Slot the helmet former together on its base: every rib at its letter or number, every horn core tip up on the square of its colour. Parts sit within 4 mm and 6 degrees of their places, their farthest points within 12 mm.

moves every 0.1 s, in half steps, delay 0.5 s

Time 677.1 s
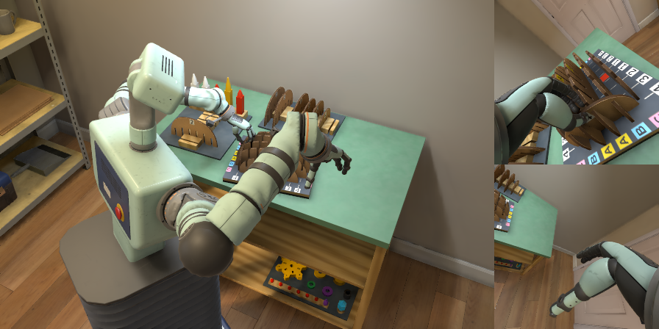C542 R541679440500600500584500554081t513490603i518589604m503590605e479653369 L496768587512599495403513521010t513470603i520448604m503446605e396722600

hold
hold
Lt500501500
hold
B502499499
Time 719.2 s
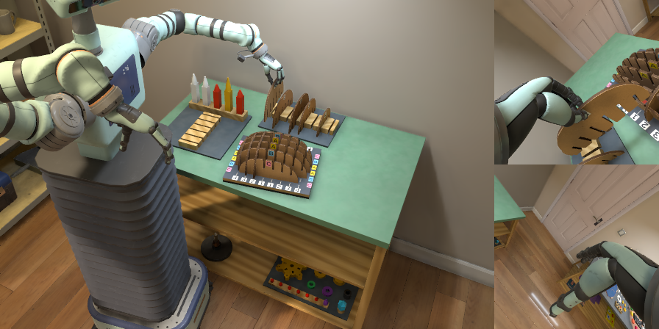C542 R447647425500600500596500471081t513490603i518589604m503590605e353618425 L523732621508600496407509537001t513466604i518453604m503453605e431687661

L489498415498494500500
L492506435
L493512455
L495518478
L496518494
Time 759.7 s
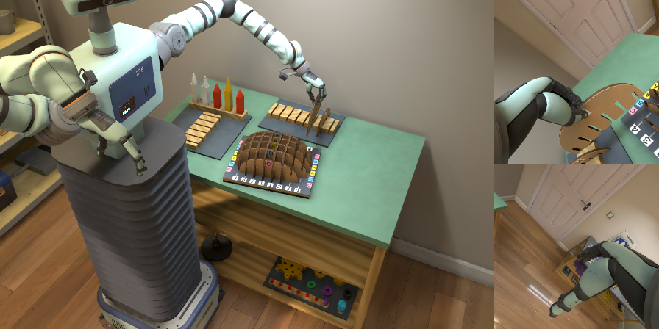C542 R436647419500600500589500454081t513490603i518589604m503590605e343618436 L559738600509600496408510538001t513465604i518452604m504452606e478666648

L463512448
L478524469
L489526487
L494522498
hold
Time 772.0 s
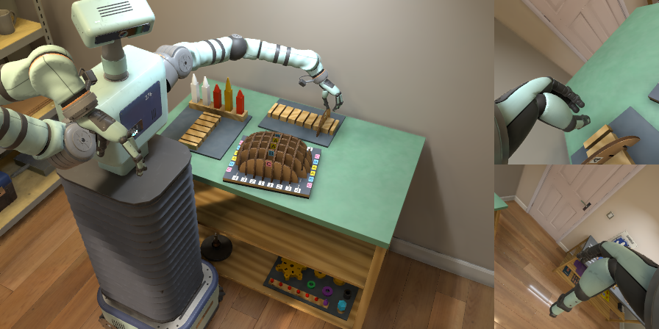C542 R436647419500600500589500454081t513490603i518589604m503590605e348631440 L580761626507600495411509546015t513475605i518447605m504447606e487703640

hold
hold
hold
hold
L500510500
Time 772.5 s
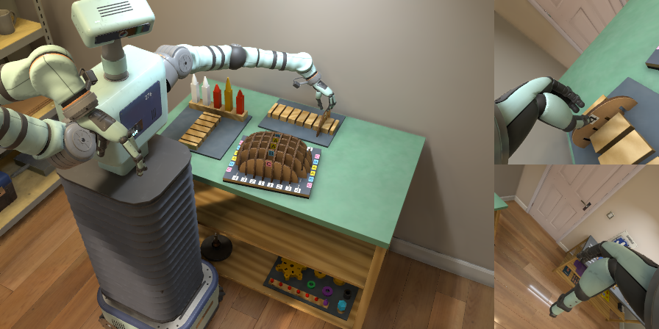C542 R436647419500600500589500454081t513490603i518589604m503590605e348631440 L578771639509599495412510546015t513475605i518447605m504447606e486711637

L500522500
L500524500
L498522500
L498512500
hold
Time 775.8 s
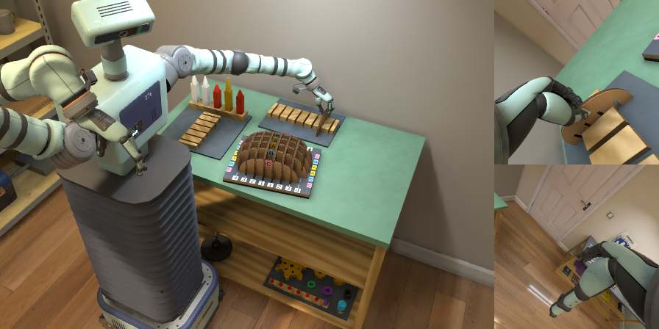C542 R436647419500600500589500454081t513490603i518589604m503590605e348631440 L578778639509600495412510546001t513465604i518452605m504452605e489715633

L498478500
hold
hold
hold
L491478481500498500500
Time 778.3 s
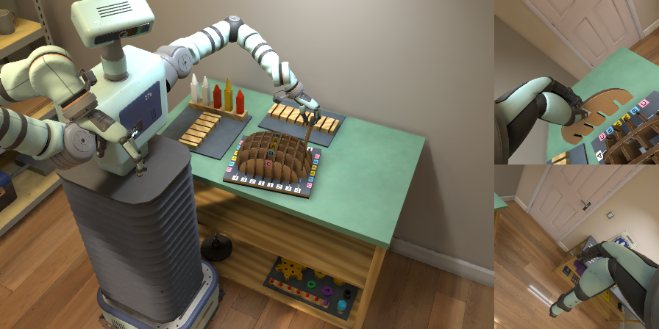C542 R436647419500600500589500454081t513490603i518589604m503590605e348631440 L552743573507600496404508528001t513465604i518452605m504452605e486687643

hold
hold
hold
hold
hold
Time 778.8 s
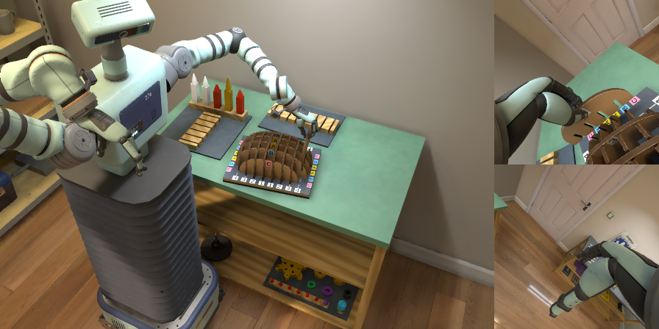C542 R436647419500600500589500454081t513490603i518589604m503590605e348631440 L551753570507600496404508527001t513465604i518452605m504452605e487697641

L498498502
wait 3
L498502500
L498508500
L498516500
L498522500
L498526500
L498526502
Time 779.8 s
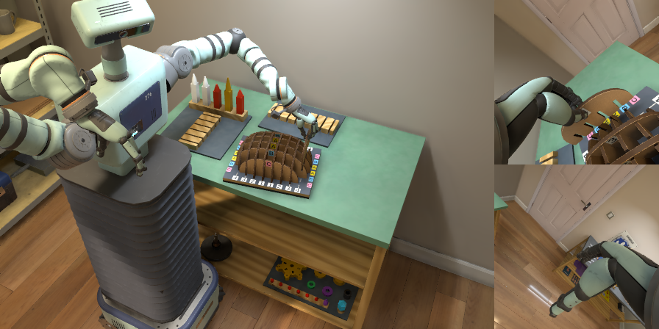C542 R436647419500600500589500454081t513490603i518589604m503590605e348631440 L551753570507600496404508527001t513465604i518452605m504452605e487697641

L496528502t501494498i499509497m499503500
L496528500t501492497m499504500
L498524502t501490495m499505499
L500520502t501486494m499506499
L500518502t502484493m500506498
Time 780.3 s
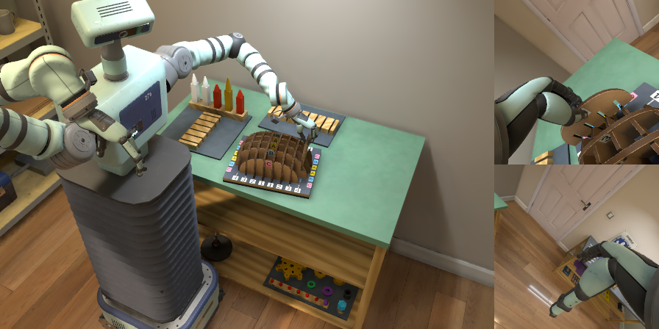C542 R436647419500600500589500454081t513490603i518589604m503590605e348631440 L551760570508600496404508527001t513465604i518452605m504452605e486702640

L498516502t502482492m500506497
L498510500
hold
hold
hold
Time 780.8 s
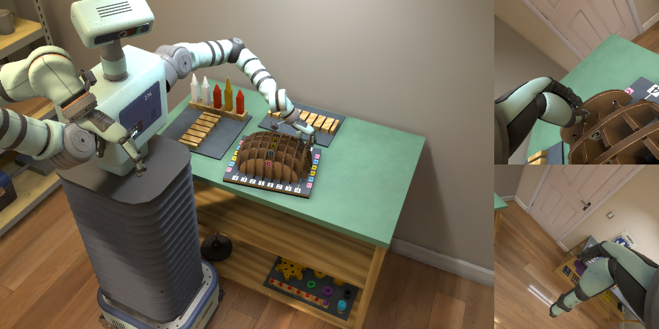C542 R436647419500600500589500454081t513490603i518589604m503590605e348631440 L551766570508600496404508527001t513467604i518453605m502453607e486707639

L502520502505500516500
L504540502508500531500
L502536500507500522500
L500524500
L496512502t501495499m502501499
Lt502491498m502501499
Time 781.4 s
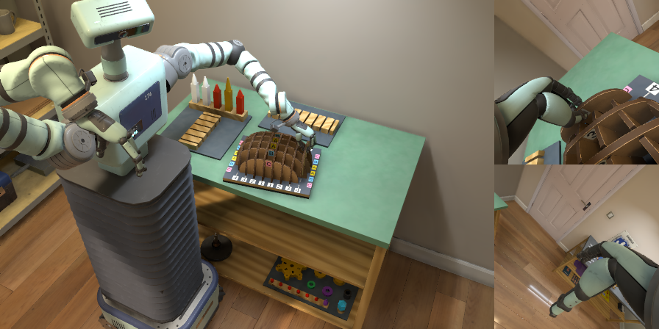C542 R436647419500600500589500454081t513490603i518589604m503590605e348631440 L551768570508600496404508527001t513466604i518453605m502453606e486708639

Lt502490497m502502498
Lm501504498
Lt501492498i499506498m501503498
L498500502t500498499i500502499m500501500
L498496502t500501500i500499500m499499500
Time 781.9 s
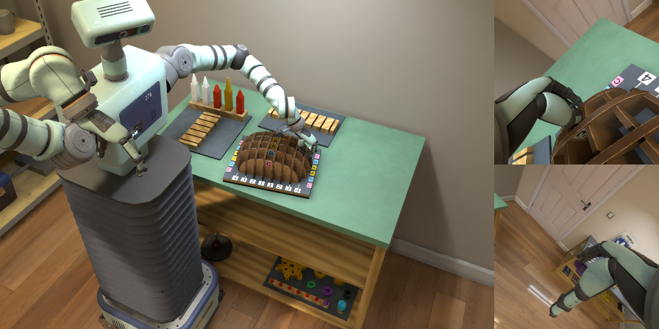C542 R436647419500600500589500454081t513490603i518589604m503590605e348631440 L551775570493600501404493527001t513467604i518453605m502452606e489710635

Lt500501500i500499500m499498501
L498496500t500502500i500498500m500498500
Lt500503500i500498500m500497500
Lt500506500i500495500m500496500
Lm500497500
Li500498501
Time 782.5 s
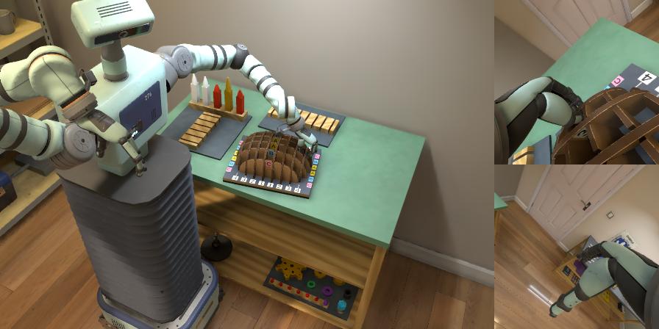C542 R436647419500600500589500454081t513490603i518589604m503590605e348631440 L551775570493600501404493527005t513468605i518451605m503450606e490710635

L498484500
L498462500t500503500
L498442502t500502500
L496430502t500501500
L498432500
L500444500t500499500
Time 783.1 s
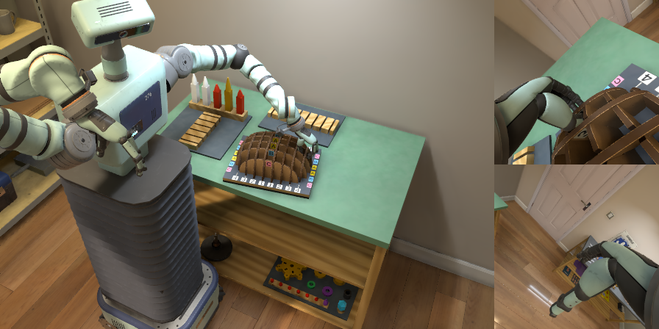C542 R436647419500600500589500454081t513490603i518589604m503590605e348631440 L551775570493600501404493527014t513473605i518447605m504447606e490710635

L500464502
L498482500
hold
hold
B500500501
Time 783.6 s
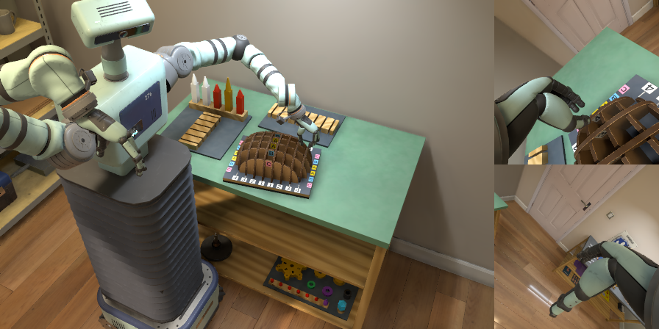C542 R436647419500600500589500454081t513490603i518589604m503590605e348631440 L551760570493600501404493527016t513475605i518447606m504446606e490701637

B498496508
B495489520
B491481534
L492492496 B488473548
B485467558
B483463566
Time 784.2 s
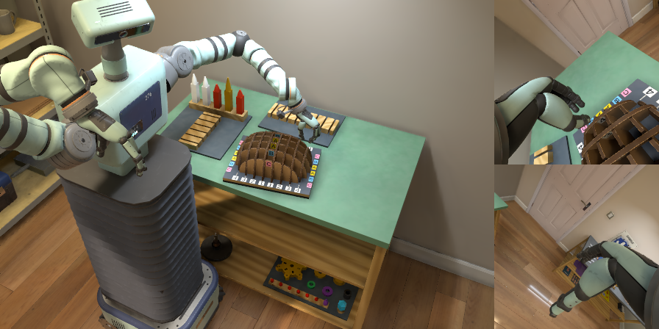C542 R436647419500600500589500454081t513490603i518589604m503590605e348631440 L551756570493600501404493527015t513474605i518447606m504446606e491698638

B483461571
B483460573
B483461571
B484464565
B486468558
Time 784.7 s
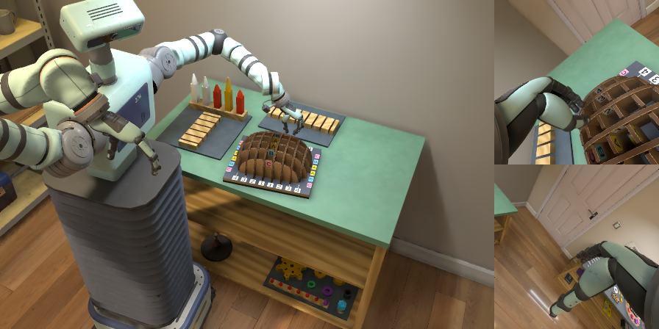C542 R444647417500600500595500470081t513490603i518589604m503590605e354632420 L531756586493600499401493511015t513474605i518447606m504446606e456698642

B488473548
B491480536
B494488521
hold
hold
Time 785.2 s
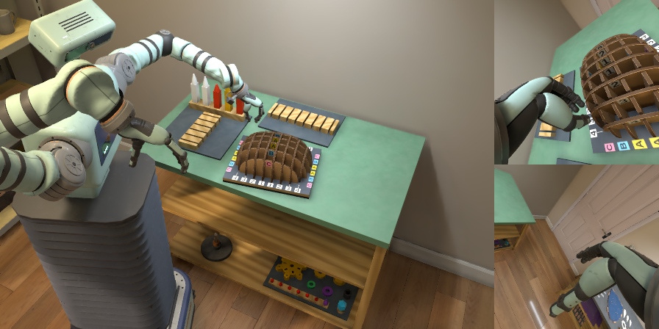C542 R455647416500600500600500494081t513490603i518589604m503590605e367631401 L500756601493600498401493487015t513474605i518447606m504446606e418698639

hold
hold
hold
hold
L491480517500490500500t500503500i500497500m500497500
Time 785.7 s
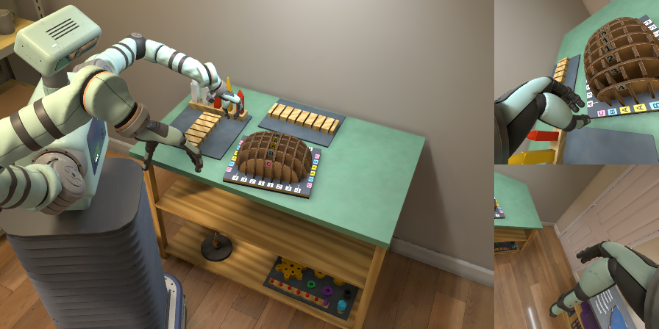C542 R461647416500600500600500505081t513490603i518589604m503590605e374631391 L484756605494600497403493475015t513474605i518447606m504446606e398698633

L485468543500480498500t500509500i500491500m500492500
L480466565502472498500t500511500i500489500m500490500
L475470579502466498500
L473470583502464498500
L473472583502462498500
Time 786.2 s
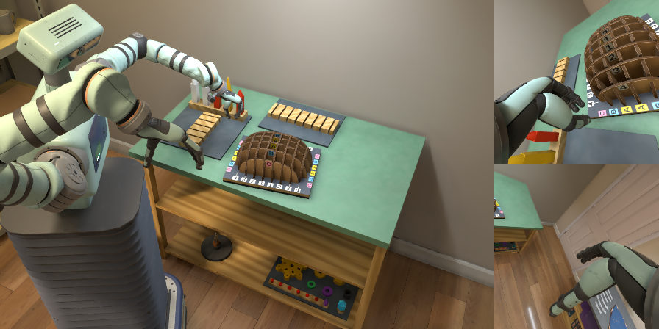C542 R461647417500600500600500505081t513490603i518589604m503590605e374631391 L485756606494600497403493475015t513474605i518447606m504446606e399698634

L473472583502462498500
L473472583504462498500
L473472583504462498500
L473474583504462498500
L473480583504462498500
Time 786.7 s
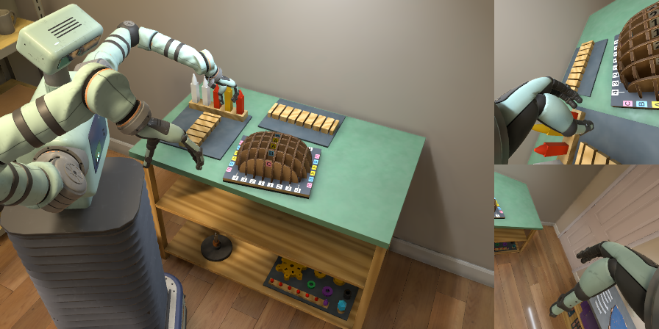C542 R461647417500600500600500505081t513490603i518589604m503590605e374631391 L479748626496600496415495447036t513485605i518436606m504436606e390684636

L473488581504464500500
L475510575502466500500
L480534565502470498500
L485558543504480500500
L491570523504488500500
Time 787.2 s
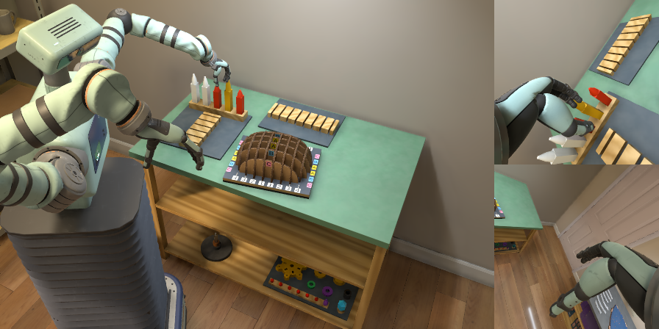C542 R461647417500600500600500505081t513490603i518589604m503590605e374631391 L473742646499600498437498423037t513485605i518436606m504436606e387675635

L495560510
L498540502
L498518498
hold
L498498498500500500500
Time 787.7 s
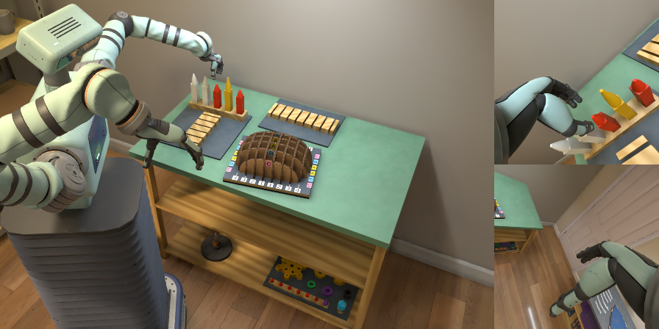C542 R461647417500600500600500505081t513490603i518589604m503590605e374631391 L467750666500600500462500407037t513485605i518436606m504436606e388683636

L498496498
L498498498
L498514498
L500530500
L500534500
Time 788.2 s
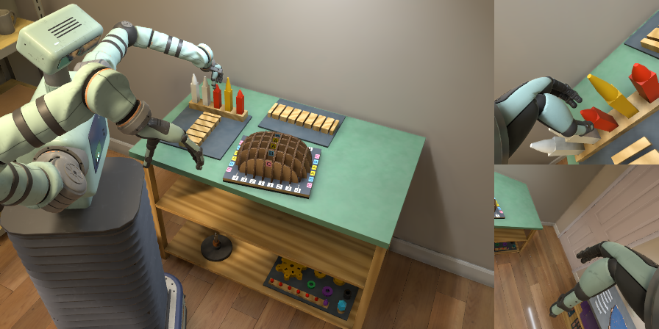C542 R461647417500600500600500505081t513490603i518589604m503590605e374631391 L467758667500600500464500407037t513485605i518436606m504436606e389688636

L498530500
L498516498
hold
hold
hold
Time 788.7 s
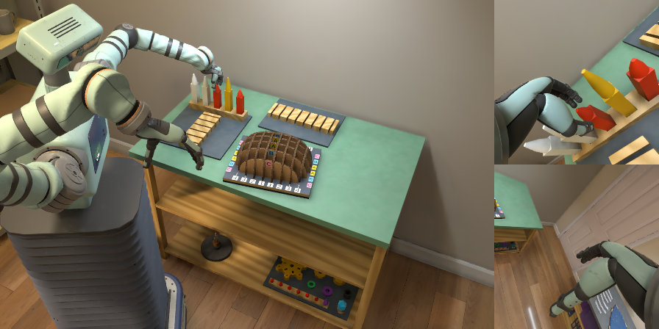C542 R461647417500600500600500505081t513490603i518589604m503590605e374631391 L467762667500600500464500407037t513485605i518436606m504436606e389691636

Lt500492500i499505500m500506500
Lt500489500i500506500
Li500506500m500507500
Li500507500
Lt500496499i500507499m500505499
Lt499493499i500508499m500507498
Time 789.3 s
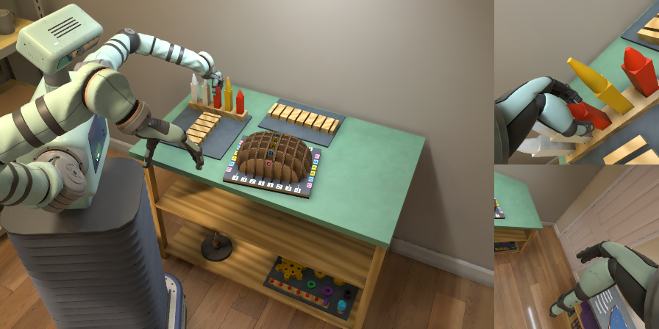C542 R461647417500600500600500505081t513490603i518589604m503590605e374631391 L467767667500600500464500407037t513485605i518436606m504436606e390694636

Lt499491498m499509497
Lt499489498m499509497
Lt499488498
Lt500486497
hold
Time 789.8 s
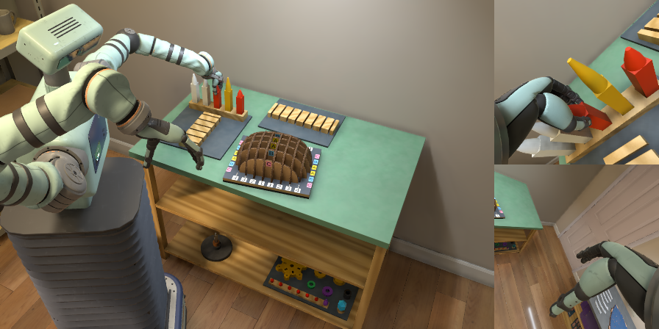C542 R461647417500600500600500505081t513490603i518589604m503590605e374631391 L467767667500600500464500407022t513478605i518443606m504442606e390694636

hold
L498484500
L498468500
L498456498
L498452498
L496458498
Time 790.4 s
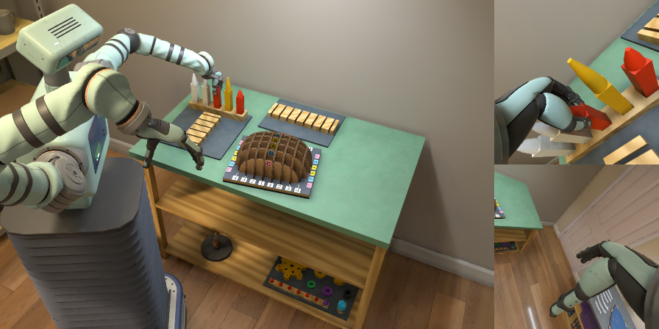C542 R461647417500600500600500505081t513490603i518589604m503590605e374631391 L467767667500600500464500407021t512479606i518445606m502445605e390694636

L498466498
L498478498
L498490498
hold
hold
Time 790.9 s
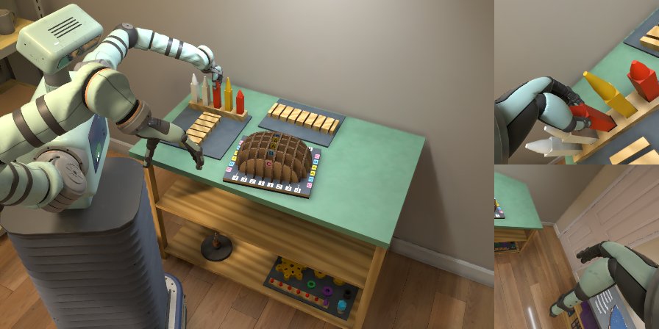C542 R461647417500600500600500505081t513490603i518589604m503590605e374631391 L467759667500600500464500407021t512478606i518445606m502445605e389689636

L498466498
L498434498
L498410498
L498396498
L500388496500502500500
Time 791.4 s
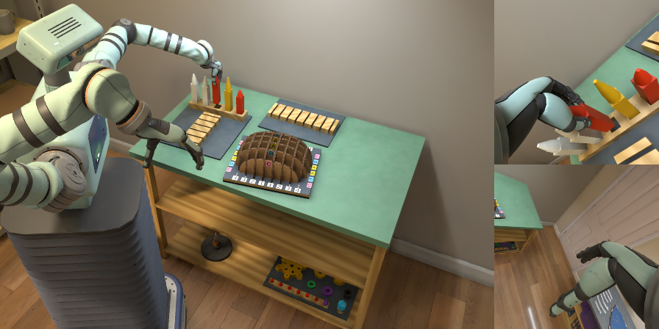C542 R461647417500600500600500505081t513490603i518589604m503590605e374631391 L467755667500600500464500407021t512478606i518445606m502445605e388686636

L502392492500504500500
L513402481500508500500
L528414466498516500500
L543442447498524500500
L556468433500530500500
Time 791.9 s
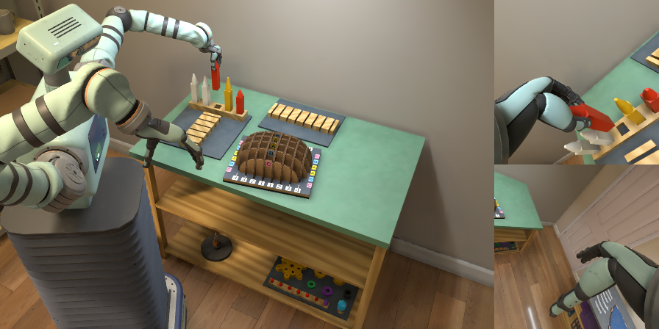C542 R461647417500600500600500505081t513490603i518589604m503590605e374631391 L467735667500600500463500407021t512478606i518445606m502445605e387674635

L563490426500536500500
L561506422498536500500
L559512419498536500500
L557514417498536500500
L553512415498536500500
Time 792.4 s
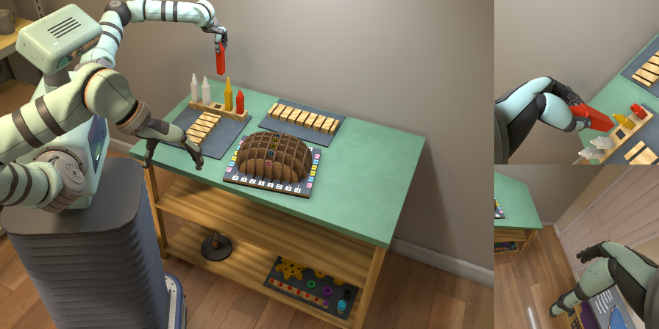C542 R461647417500600500600500505081t513490603i518589604m503590605e374631391 L475714657500600500450500413021t512478606i518445606m502445605e387668634

L551512415498536500500
L549514415498538498500
L545512415500536498500
L539512410500536500500
L538514408498536500500
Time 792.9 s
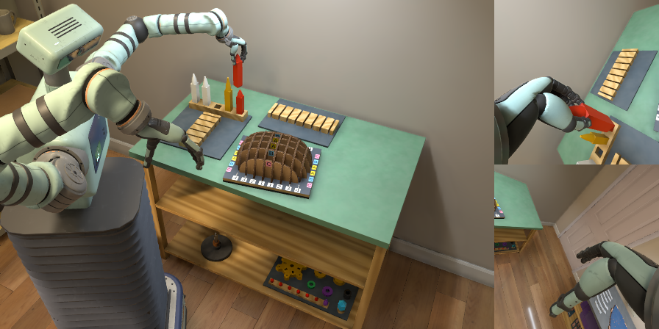C542 R461647417500600500600500505081t513490603i518589604m503590605e374631391 L492716636499600499424499435021t512478606i518445606m502445605e400682634

L536514408498536500500
L532512408498536500500
L528512405498536500500
L526512403498536500500
L522514403498536500500
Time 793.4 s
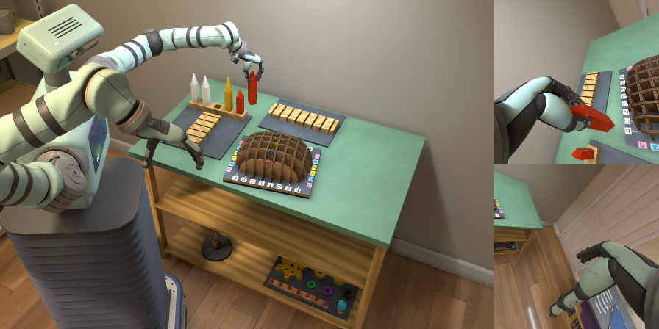C542 R461647417500600500600500505081t513490603i518589604m503590605e374631391 L505721612498600499406498466021t512478606i518445606m502445605e414692629

L520514403498536500500
L520514405498536500500
L515518413500532500500
L512520435500524500500
L507524456498516500500
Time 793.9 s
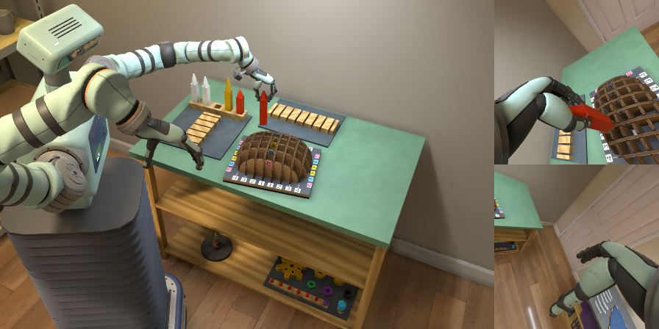C542 R461647417500600500600500505081t513490603i518589604m503590605e374631391 L514725585497600499400497499021t512478606i518445606m502445605e427699620

L501522478498508500500
L498520494
L498512502
hold
hold
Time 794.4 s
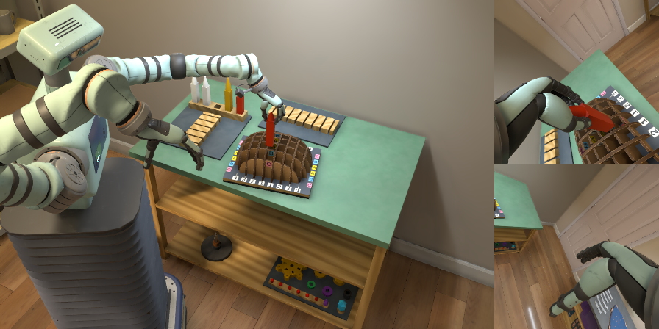C542 R461647416500600500600500505081t513490603i518589604m503590605e374631391 L519731563496600499404496528021t512478606i518445606m502445605e437705609

R498498500
hold
L496502502502500498500
L494510504502498496500
L494520504
L496528502
L498532500
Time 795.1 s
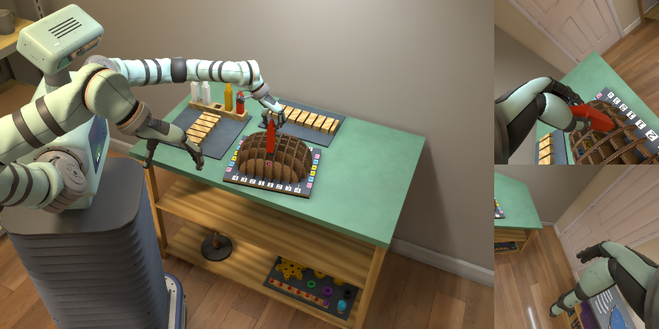C542 R461647417500600500600500505081t513490603i518589604m503590605e374631391 L519735561496600499405496530021t512478606i518445606m502445605e438707607

L498530500
L498518500
hold
hold
hold
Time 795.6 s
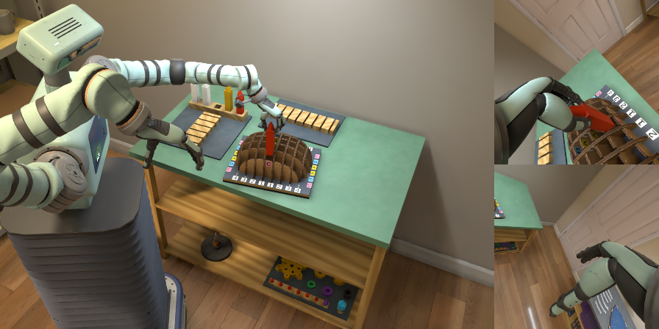C542 R461647417500600500600500505081t513490603i518589604m503590605e374631391 L518740562498600500404498529021t512478606i518445606m502445605e436710608

L498530500
L498564500
L498576502
L498572500
L498550500
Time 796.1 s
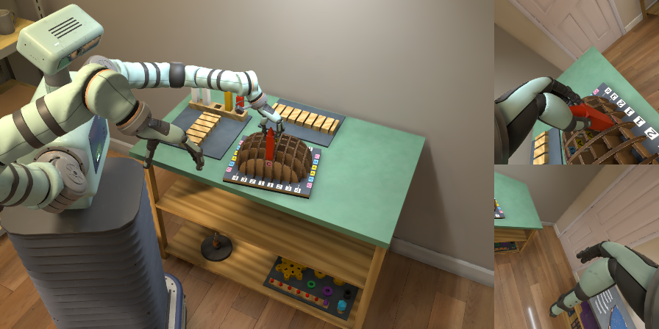C542 R461647417500600500600500505081t513490603i518589604m503590605e374631391 L518745562498600500404498529021t512478606i518445606m502445605e435712607

L496524500
hold
L498498502
hold
hold
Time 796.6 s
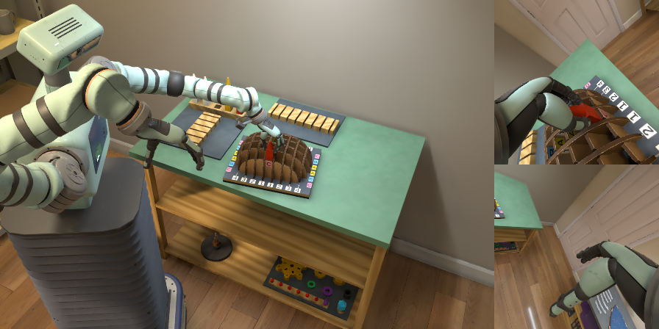C542 R461647417500600500600500505081t513490603i518589604m503590605e374631391 L518762562497600500404497529021t512478606i518445606m502445605e433720605

Lt500498500i500503500m500504499
L498496502t500499500i500501500m500501500
Lt500501500i500499500m500499500
Lt500501500i500498500m500498500
Lt500502500i500497500m500497500
Li500497500m500497500
